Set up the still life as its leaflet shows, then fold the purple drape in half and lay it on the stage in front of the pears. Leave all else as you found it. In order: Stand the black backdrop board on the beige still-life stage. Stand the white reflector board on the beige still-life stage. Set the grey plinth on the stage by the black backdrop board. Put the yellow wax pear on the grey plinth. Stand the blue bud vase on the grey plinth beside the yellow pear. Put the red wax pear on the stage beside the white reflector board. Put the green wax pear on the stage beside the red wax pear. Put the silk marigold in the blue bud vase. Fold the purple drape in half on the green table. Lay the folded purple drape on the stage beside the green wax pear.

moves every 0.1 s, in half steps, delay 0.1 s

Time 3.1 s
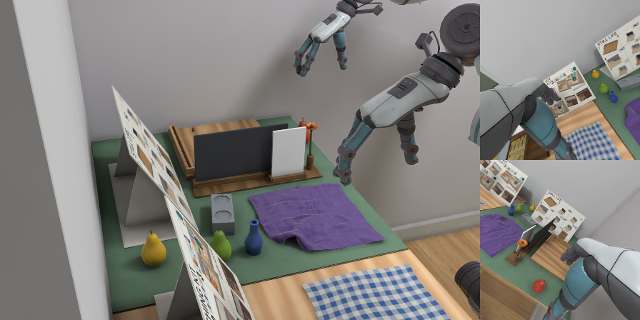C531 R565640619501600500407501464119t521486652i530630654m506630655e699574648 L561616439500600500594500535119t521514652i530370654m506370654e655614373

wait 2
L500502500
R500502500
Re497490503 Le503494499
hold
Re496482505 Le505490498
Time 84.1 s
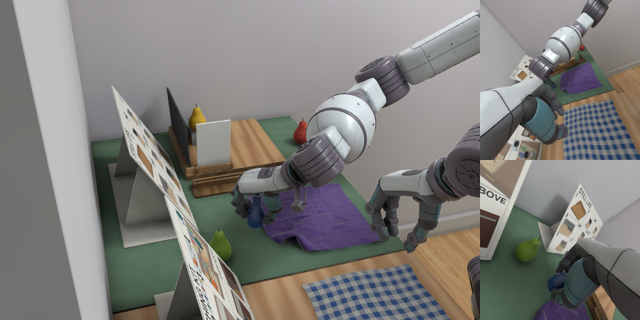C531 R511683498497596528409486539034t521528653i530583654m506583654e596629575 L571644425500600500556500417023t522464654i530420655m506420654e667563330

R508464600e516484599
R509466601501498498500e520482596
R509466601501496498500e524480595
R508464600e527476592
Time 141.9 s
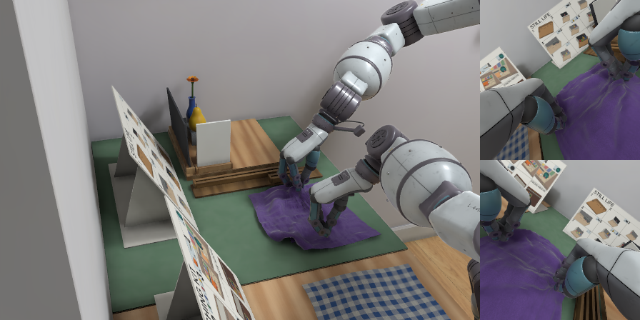C531 R540691535497600498408496461000t519547654i531557653m505560654e627611641 L552690491496600499599504515000t520448653i530438655m505442653e600618383

R501478498 L500478500t501501499i501497500e492486499
R500486500 L500486500t501498499i501500500m500498500
R500494500 Li500502500
Lt502486495i499509496m500505497
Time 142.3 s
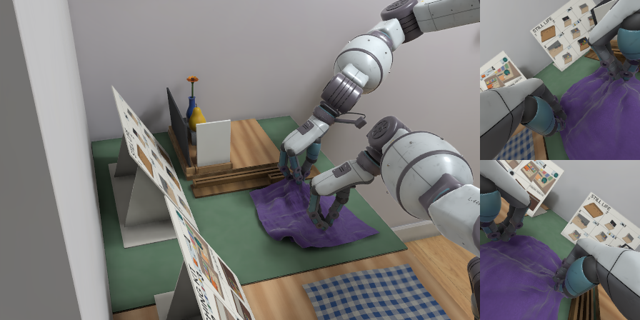C531 R540687535497600498408496461000t519547654i531557653m505560654e627609642 L552686491496600499599504515000t520450653i531434655m506435655e599616382

Lt503475490i498517493m501508496
Lt503481492i499512494m501506497
R500504500t506534485i498484492m502490494 Lt502487495i499508497m501503499
R500512500t504520492i499498499m501501498 L499504502t501500499i500498500m500493501
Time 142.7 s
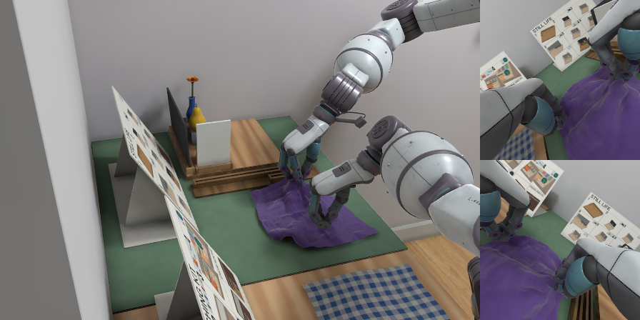C531 R540687535497600498408496461000t519547654i531557653m505560654e627609642 L552686491496600499599504515000t520446652i531436654m506437653e599616382

R500522500t502492500i501520503m500522502 L499510502501500498500t500523502i501477503m499478503
R500528500t502476501i501537501m499534501e499508496 L499512502t501532501i501466501m499464503
R500528500t502466501i499533500m500530501 L499510504t501534501i500473500m500475500
R500520500t500473500i499519499m500515499 L499510504t500522499i499482498m500485498
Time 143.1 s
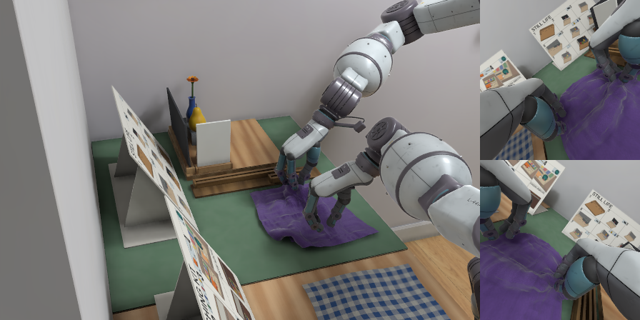C531 R540691535497600498408497461028t521535654i531583656m506586656e627611641 L552688492497600499599503515038t520469653i532411657m505411657e599617383

R502512501t500487499i499510499m500509499 L499510502499500497500m500494498
Rt500497499 L501510503t500504500
R500502500 L501510504501500498500i499499500
L501510503
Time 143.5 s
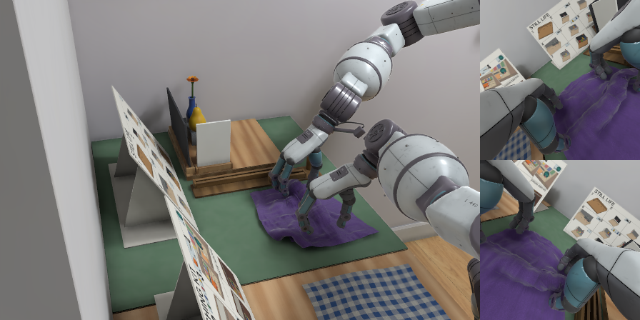C531 R540693535497600498408497461061t521517653i530599655m506599655e627612641 L552690493498600499599502515064t520485653i531400655m505401654e599618384

R498498499 L499508502t501499500
R496498501499500497500 Li500501500
R492498499500500494500
R490498499
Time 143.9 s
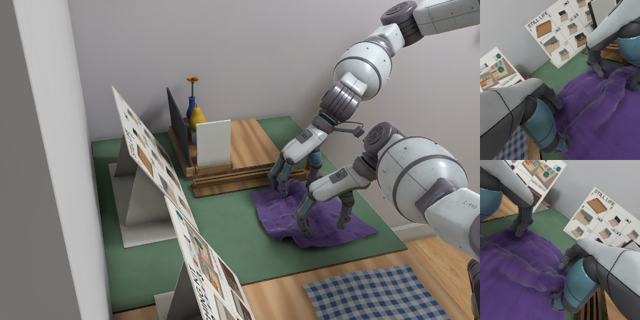C531 R540693535498600498408498461062t521517653i530599655m506600655e626611640 L552691493498600499599502515063t521484653i530400655m505401654e599618385

R492496499
R496498501
R498498499
hold
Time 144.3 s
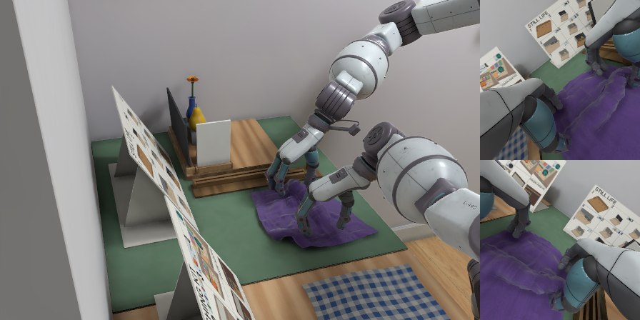C531 R538693535500600498408499461062t521517653i530599655m506600655e625611640 L552691493498600499599502515063t521484653i530400655m505401654e599618384

hold
R498506499 L500508500
R498518499503500499500 L500520500
R498526499 L500530500
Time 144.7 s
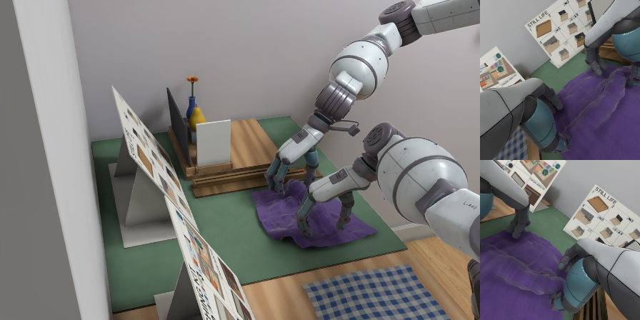C531 R538694535500600499408500461062t521517653i530599655m506600655e625612639 L552693493498600499599502515063t521484653i530400655m505401654e599619385

R499528497 L500530500
R498522499 L503524499
R500514500 L503516499
R502510501503500499500 L501510498
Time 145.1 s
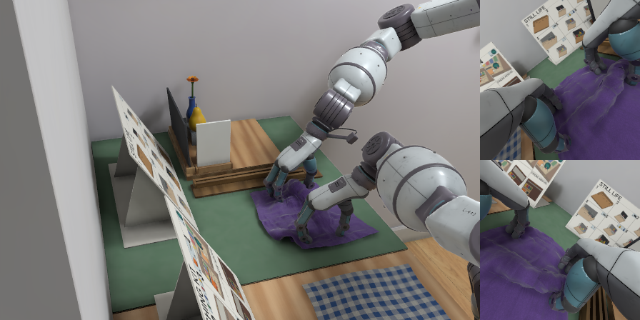C531 R538698535500600499408500461061t521517653i530599655m506599654e625614637 L552697493498600500599502515062t521484653i530400655m505401654e601621385

R500508500
L498508499t500500501
L498506499
hold
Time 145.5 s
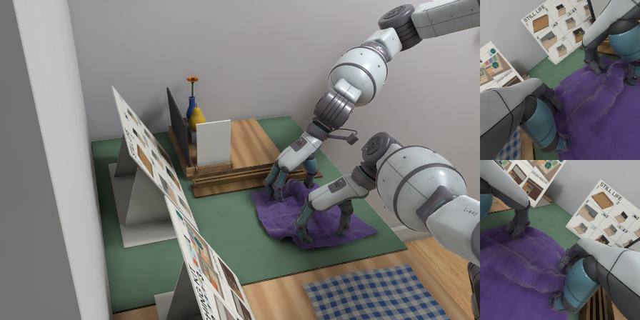C531 R538698535500600500408500461061t521517653i530599654m506599654e624614637 L552697493499600500599501515062t521483653i530401655m505401654e601621385

hold
R501506503
Ri501500500
Rt500499500 Lt501501500
Rt500499501
hold
Rt500504500i500497500m500497500 Lt500497500i500504500m501504500
Rt500505500i499495500m500495500 Lt500495500i500505500m501505500
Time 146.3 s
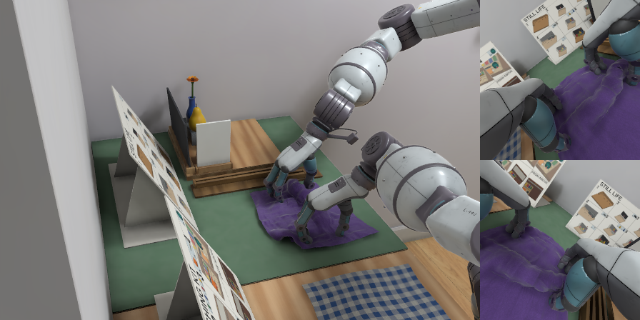C531 R538698535500600500408501461061t522518654i530599655m506599654e624614637 L552697493499600500599501515062t521483653i530401655m505401654e600621385

R500508500 L500506500i500505500m500505500
Rt500505500i500495500m500495500 Li500506500m500505500
Ri500495500m500495500 Lt500495500i500506500m500505500
Rm500495500 Li500506500m500505500
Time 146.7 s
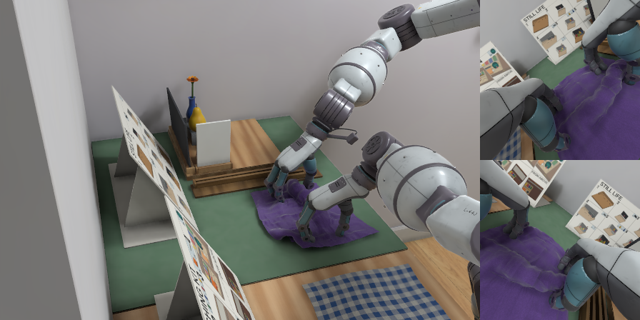C531 R538698535500600500408501461055t521519654i530597655m506594654e624614637 L552697493499600500599501515053t521482653i530408655m506408654e600622385

Rt500505500m500495500 Lt501495500i500506500m500505500
Rt500505500i500495500m500495500 Lt501494500i500506500m500505500
R501508503t500501500i500495500m500495500 Li500506500m500505500
Ri500494500m500495500 Lt501493500i500507500m500505500
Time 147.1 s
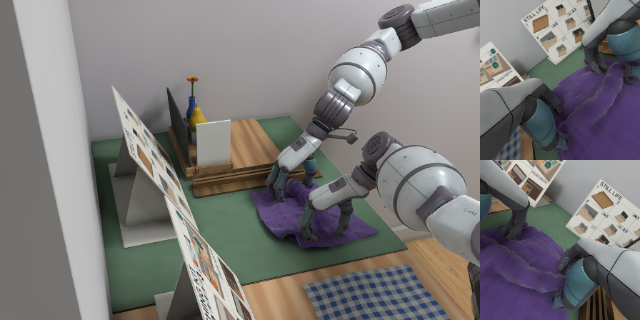C531 R538698535500600500408500461050t521521654i530595655m506588654e624614637 L552697493499600500599501515047t521481654i530415655m506414654e600622385

Rm500495500 Li500507500m500505500
Ri500493499m500495500 L499506497t500492500i500508499m500505500
Rm500495500 Lt500492499i500509499m500505500
Ri500493499m500495500 Lt500492499i500507499m500505500
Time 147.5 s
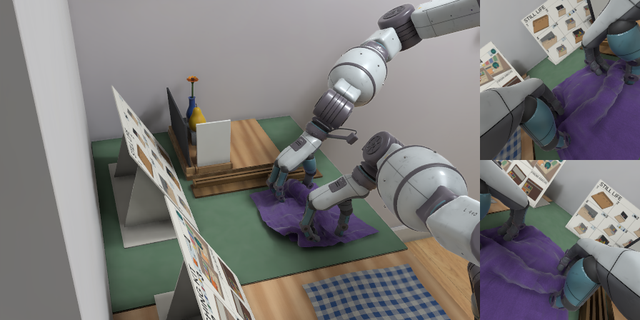C531 R538698535500600500408500461046t522520654i530591655m506582654e624614637 L552697493499600500599501515038t521479654i530421655m506419654e601622385

Ri500495500m500495500 Lt500491499i500505500m500505500
R500508500500500500500m500495500 Li500505500m500505500
Rm500495500 Lt500492500i500505500m500505500
Ri500495500m500495500 Lt500491500i500506500m500505500
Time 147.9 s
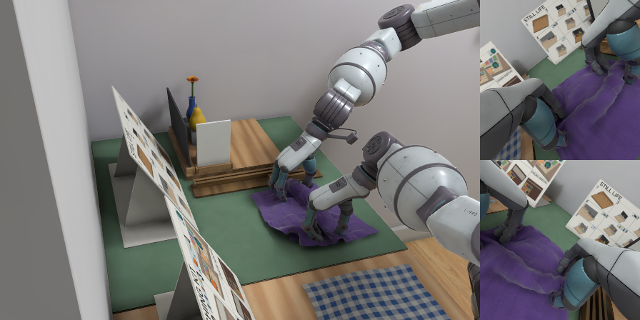C531 R537698535500600500408500461041t522520654i530588655m506575655e624614637 L553697493499600500599501515028t521477654i530429655m506426655e601622385

Ri500494500m500495500 Lt500491500i500506500m500505500
Rm500495500 Lt500489499i500506500m500505500
Ri500493500m500495500 L494508498t500488499i500506500m500505500
Ri500497499m500495500 Lt500487499i500506499m500505500
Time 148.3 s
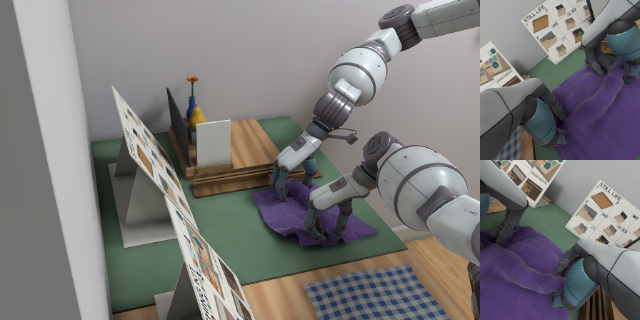C531 R537698535500600500408500461037t522520654i530587656m506569655e625614637 L553697493499600500599501515020t521474654i530435655m506432655e601622385

Rm500495500 L494506498m500505500
Rm500495500 L495506496499498502500t501487499m500505500
Rm500495500 Lt501488499m500504500
Rt500509499i500496499m500498499 Lt501488499
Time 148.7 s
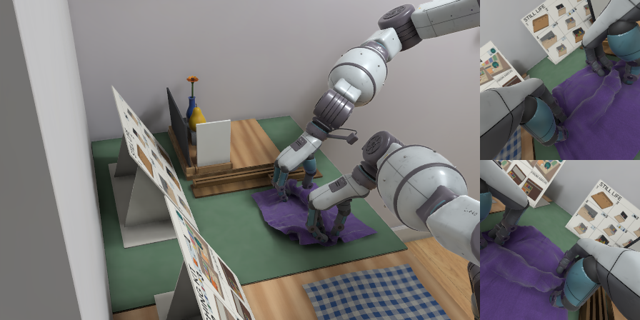C531 R537698535500600500408500461033t521522654i530585655m506564655e625614637 L553697493500600500599500515009t521468654i530440654m506438655e601622385

Rt501522496i500488497m500495497 Lt501488499
Rt502534492i500481495m500492495 Lt500488499
Rt503534490i500480494m501491495 Lt500488499
Rt502523493i500486496m501492497 L494506498t500488499
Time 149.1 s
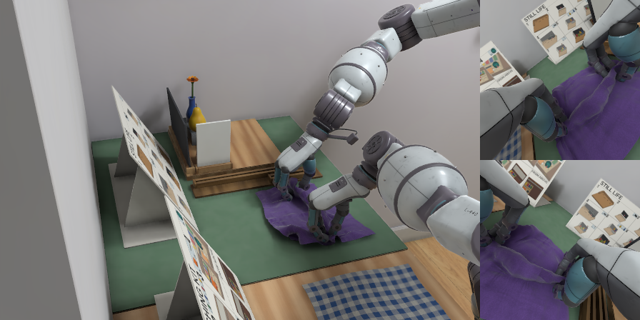C531 R538699535501600500408501461000t523547649i530569651m506558651e624614637 L553697493499600500599501515001t521461655i530440654m506439655e601622385

R500504500i500490497m501492497 Lt501487499
R502508501 Lt501487498
Rt500516495i499490497 Lt501485496i499504499m500503499
Rt500517494i499489496 Lt503473491i499512495m501507496
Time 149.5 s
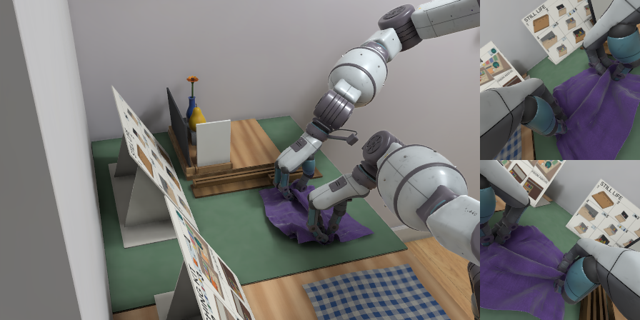C531 R538699535500600500408500461000t524548649i530568651m507558652e624614637 L552697493499600500599501515000t521457656i530439655m506438655e601622385

Ri499488496 Lt504463485i498520491m501511494
R499508502t500518493 Lt504460483i499520490
Ri499487495 Lm501510494
L497506497
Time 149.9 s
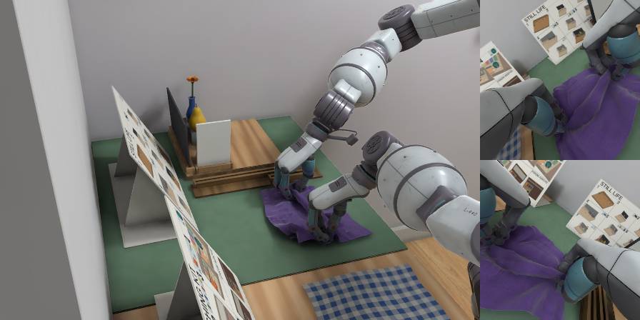C531 R538699535500600500408500461000t524548650i529567652m507558652e624614637 L552697493499600500599501515000t520455655i529442653m506441654e601622385

hold
Rt501519493i500487495 Li499519491
hold
hold
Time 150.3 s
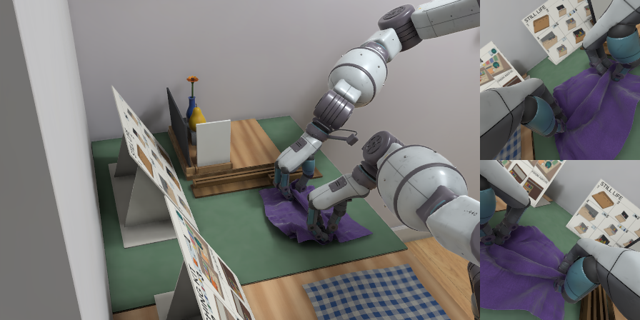C531 R538699535500600500408500461000t524548650i529567652m507558652e624614637 L552697493499600500599501516000t520455655i530442653m508440654e601622385

R501498503 L497496497t505462484
R501486503t501520492i500486494 L497484497
R499474502 L496476499
R497466501 L500470500m498511494
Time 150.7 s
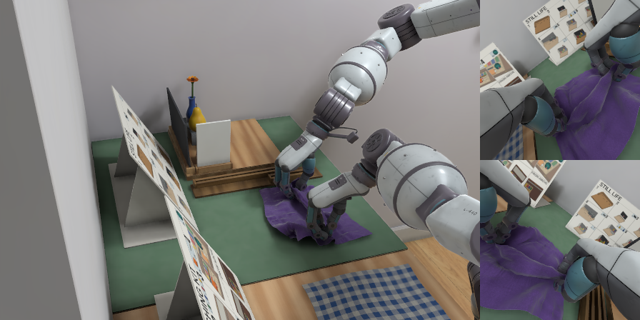C531 R538696535500600500408501461000t524549650i530567653m507558653e625613638 L552694493499600500599501516000t521453654i530442653m509439654e600621385

R500466500 L502470501
R503468499 L502472501e492484497
R500470500 L500474500
R498474499 L500476500t507468485m502507496
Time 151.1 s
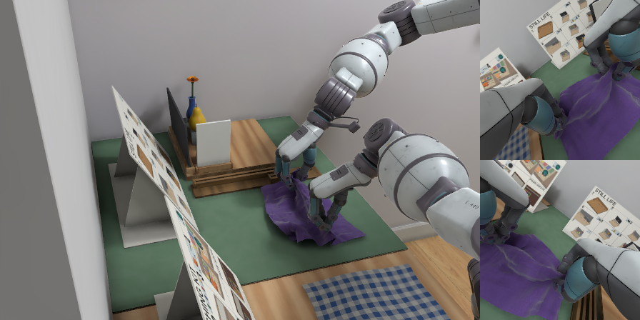C531 R538688535500600500408500461000t524549650i530567652m507558653e624610639 L552687493498600500599502516000t519450653i530442654m505443653e599618384

R501486498 L502486501
L500496500
hold
hold
Lt502499500i500494501m499494501
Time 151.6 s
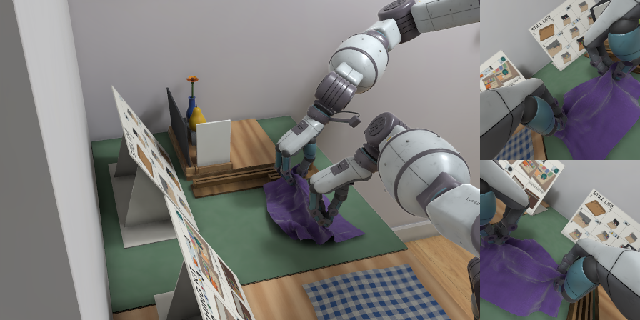C531 R538687535501600500408501461000t524549650i530567652m507558653e624609640 L552686493499600500599502516000t519450653i530441654m507442653e599617384

Lt502500500m499493501
Li500495501
Lt502493497i500502499m500499500
Lt502494498i500503499
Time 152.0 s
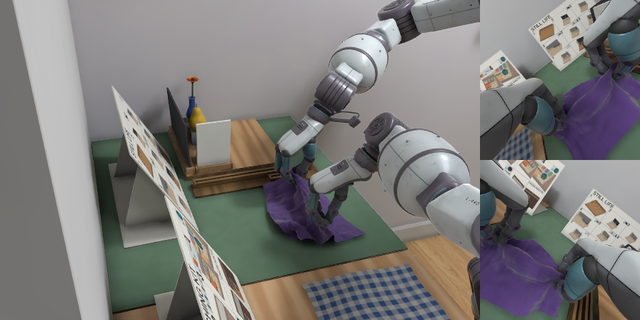C531 R538687535501600500408501461000t524549650i530567652m507558653e624609640 L552686493499600500599502516000t520450653i530436655m506436654e599617384

Lt502491497i500505498m500503499
Lt501495499i500502499m500501500
L500504500t501506500i500492501m500491501
L500508500t501521501i501481502m499475503
L500510500t501525501i500472501m500473501
L500510500t500526500m500482499
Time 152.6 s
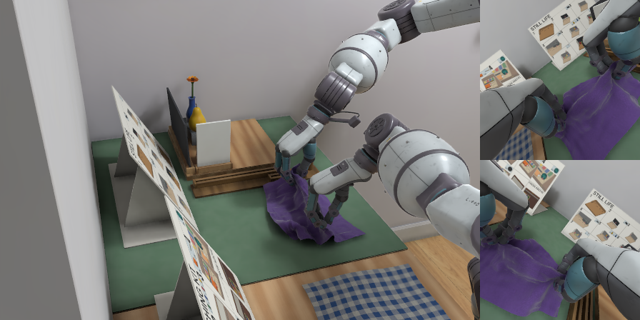C531 R538687535501600500408501461000t524549650i530567652m507558653e624609640 L552687493499600499599501516016t521459653i531424656m505421656e599618384

Li499485498m501489498
L497502501i499494499
L493500502501502498500
L491502501499502496500t501500500i499500500
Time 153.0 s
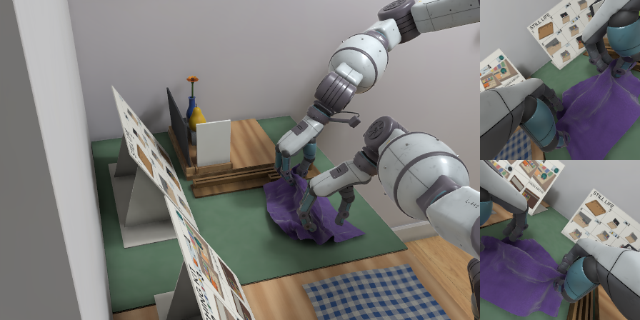C531 R538687535501600500408501461000t524549650i530567652m507558653e624609640 L552688493499600500599501515053t521479653i530405655m506406654e599618384

L490504499
L492504497
hold
hold
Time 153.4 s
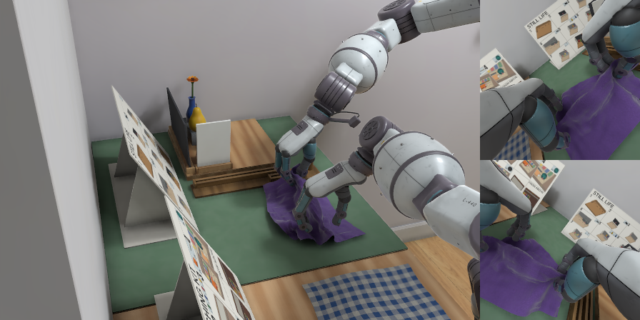C531 R538687535501600500408501461000t524549650i530567652m507558653e624609640 L550688493501600499599499515053t521479653i530405655m506405654e599618384

hold
L499510502t500498500i500503500m500502500
L499518502i500502500m500501500
L500522500t501488499i500508499m500504500
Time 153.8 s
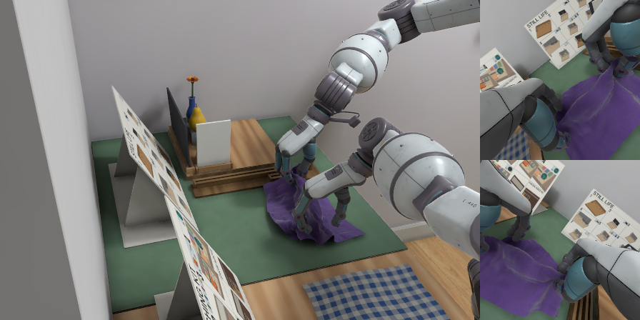C531 R538687535501600500408501461000t524549650i530567652m507558653e624609640 L550690493501600499599499515051t521478653i530407655m506406654e599618385

L500520500502500501500t500498500i500502500m500502500e500502500
L499520502t500495500i500504500
L498520499t499503501i500498500m500501500
L500520500
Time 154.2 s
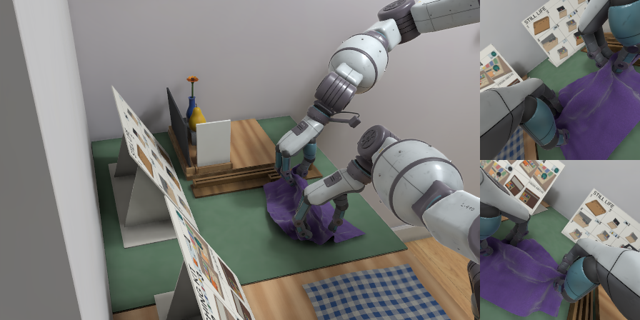C531 R538687535501600500408501461000t524549650i530567652m507558653e624609640 L549695493500600500599500515042t522472653i530411655m506409654e599620385

L500518500
Lt500501500
L502504501
hold
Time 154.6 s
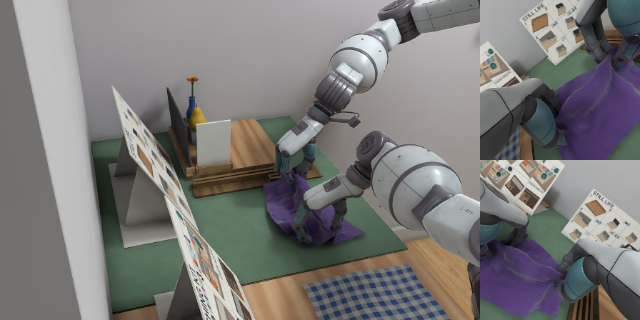C531 R538687535501600500408501461000t524549650i530567652m507558653e624609640 L549697493500600500599500515045t521474653i530409654m506409654e600621386

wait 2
Lt500498500i500501500m500501500
L500502500t500495500i500504500m500504500
L500504500
L500504500t500495500i500504500m500504500
L498506499t500495500i500504500m500504500
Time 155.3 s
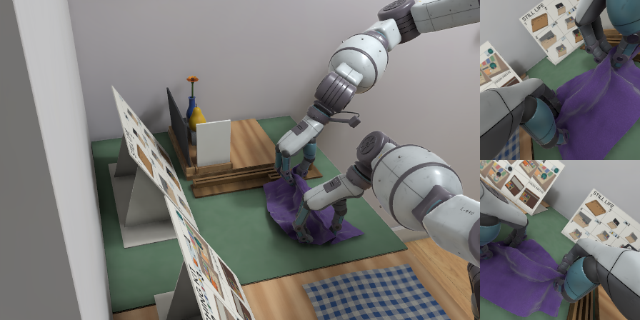C531 R538687535501600500408501461000t524549650i530567652m507558653e624609640 L550697493500600500599500515039t521472653i530413654m506413654e600621386

Lt500495500i500504500m500504500
Lt500499499i500504500m500504500
L498504499i500504500m500504500
Li500504500m500504500
